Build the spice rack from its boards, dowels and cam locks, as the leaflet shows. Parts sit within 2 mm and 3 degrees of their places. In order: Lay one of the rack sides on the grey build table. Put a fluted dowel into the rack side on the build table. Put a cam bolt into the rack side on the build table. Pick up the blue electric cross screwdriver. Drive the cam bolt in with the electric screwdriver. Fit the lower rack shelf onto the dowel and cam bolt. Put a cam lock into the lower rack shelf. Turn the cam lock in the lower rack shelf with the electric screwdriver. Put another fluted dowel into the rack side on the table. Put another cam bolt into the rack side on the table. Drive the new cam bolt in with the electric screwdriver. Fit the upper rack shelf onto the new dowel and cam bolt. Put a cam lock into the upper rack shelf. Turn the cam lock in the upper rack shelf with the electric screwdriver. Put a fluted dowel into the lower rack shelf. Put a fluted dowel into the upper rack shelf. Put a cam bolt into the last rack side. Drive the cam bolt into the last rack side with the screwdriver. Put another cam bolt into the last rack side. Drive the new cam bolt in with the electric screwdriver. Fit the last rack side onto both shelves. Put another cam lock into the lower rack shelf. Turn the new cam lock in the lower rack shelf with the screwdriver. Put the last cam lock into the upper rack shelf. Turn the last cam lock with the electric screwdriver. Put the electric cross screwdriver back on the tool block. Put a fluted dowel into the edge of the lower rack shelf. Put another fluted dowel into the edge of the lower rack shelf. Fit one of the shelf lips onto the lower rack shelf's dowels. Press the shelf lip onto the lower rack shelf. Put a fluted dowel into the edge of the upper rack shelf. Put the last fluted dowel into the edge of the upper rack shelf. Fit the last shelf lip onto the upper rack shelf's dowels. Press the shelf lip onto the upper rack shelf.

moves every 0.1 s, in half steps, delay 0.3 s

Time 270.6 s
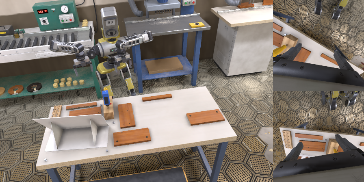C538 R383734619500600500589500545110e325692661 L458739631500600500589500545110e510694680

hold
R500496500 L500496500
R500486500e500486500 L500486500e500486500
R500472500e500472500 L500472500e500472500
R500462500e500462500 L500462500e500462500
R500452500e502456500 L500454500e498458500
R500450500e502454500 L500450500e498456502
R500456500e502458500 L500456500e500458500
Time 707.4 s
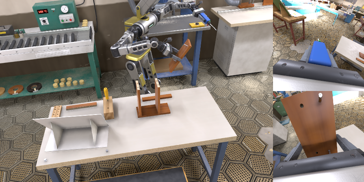C538 R567706614585553494493499400110e450694628 L649696756550541424416500445042e579692853

R534612515500492543500e590522490
R530612517498492541500e595520496
R529610518498492541500e594526505
R527610520498492541500e600528513
R527610520498494541500e601526522
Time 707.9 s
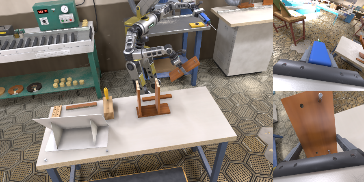C538 R578741618554584500503498400110e474701623 L649697756550541424417500445042e579692853

R524608522497494540500
R522604523496494538500
R516594518497496532500
R511582514496498525500
R504568509498500514500
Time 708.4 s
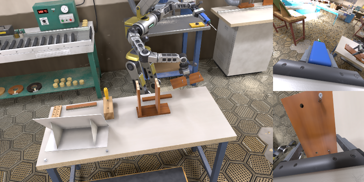C538 R585772624516599502510500401110e502708628 L649697756550541424417500445042e579692853

R502552506
R501534502
R501522502
R502516499
R500512500
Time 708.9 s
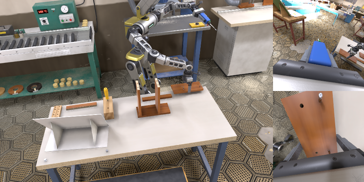C538 R587792627500600500512500401110e519717639 L649696756550541424416500445042e579692853

hold
R498500501
hold
hold
R500502500500500500510
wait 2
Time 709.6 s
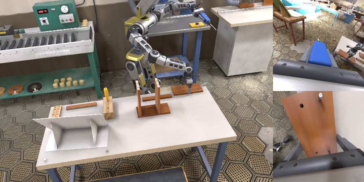C538 R588796627500600500512500401110e520719641 L649696756550541424416500445042e579692853

hold
hold
R500498500
R500496500
R500494500
R500490500
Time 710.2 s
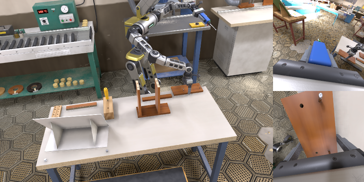C538 R588796627500600500512500401110e520719641 L649696756550541424416500445042e579692853

R500490500
R500492500
R500492500
R500492500
R499492498
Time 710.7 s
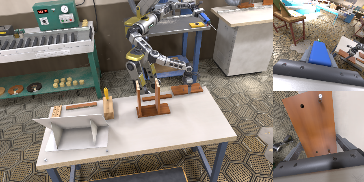C538 R588795627500600500512500401110e520718640 L649696756550541424416500445042e579692853

R499494498
R500494500
R498490501
R498484501
R499478498
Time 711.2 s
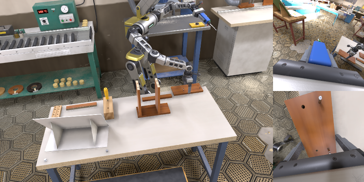C538 R588793627500600500512500401110e519718639 L649696756550541424416500445042e579692853

R500472500
R500478500
R500490500
hold
hold
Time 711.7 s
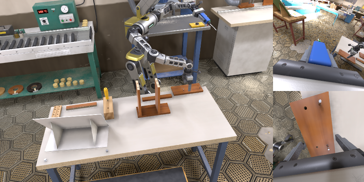C538 R588787627501600500512500401110e518715638 L649696756550541424416500445042e579692853

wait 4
R495478496500500497500
R491454492502500493500
R484432485504502485500
R474420482505504476500
R464406479504506469500
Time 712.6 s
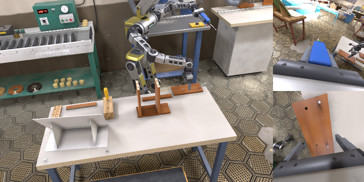C538 R587783626502600500512500401110e517714636 L649697756550541424416500445042e579692853

R460398480503508468500
R458394481503508468500
R458394481502508466500
R458394481502508466500
R457394482502510466500
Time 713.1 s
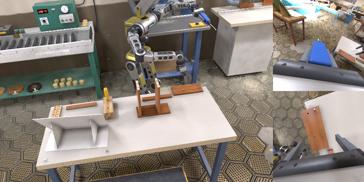C538 R578758621528596502506500400110e494706625 L649696756550541424416500445042e579692853

R454394485500510467500
R450396487500510467500
R449406488500508467500
R448420491499508468500
R456438495499508476500
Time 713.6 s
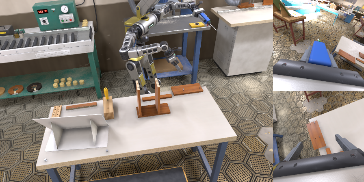C538 R566728616557582498497500400110e467698624 L649696756550541424416500445042e579692853

R466456498500506483500
R482478499498502491500
hold
hold
hold
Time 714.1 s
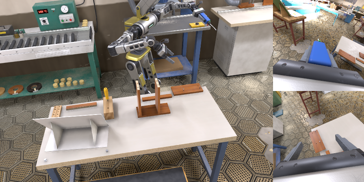C538 R554711615574566493490500400110e445692630 L649696756550541424416500445042e579692853

R499500498
B503500504
B512500516
B521500526
R507504500 L504502499 B521501526
R503502501 B511501515
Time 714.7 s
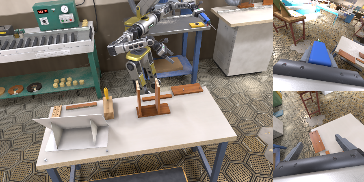C538 R555710615575566493491500400110e445692630 L649696756551541424417500445042e579692853

hold
hold
hold
hold
hold
